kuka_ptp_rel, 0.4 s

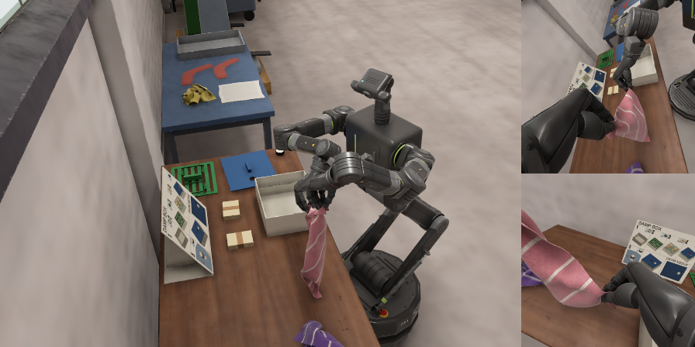R joints 99 -1 -74 91 52 -97 113, 488 155 276, 14 41 -90, 94 -34 -1, 0, tips 13 41 126, 20 51 126, 4 50 127, -12 47 122, -27 49 110. L joints 117 35 -68 40 114 -113 -59, 529 300 421, 0 0 -100, -13 99 0, 0, tips 13 -39 125, 17 -51 126, 4 -50 126, -13 -47 122, -28 -49 109. Torso joints 265. Base. Camera 1220 1210 1356, -38 -72 -58, -86 51 -7

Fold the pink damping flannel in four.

R: PTP_REL {A1 17.11, A2 -1.66, A3 -6.18, A4 -8.00, A5 20.67, A6 -6.10, A7 -9.53}
L: PTP_REL {A1 -3.00, A2 3.38, A3 0.36, A4 4.44, A5 0.68, A6 1.18, A7 -0.72}
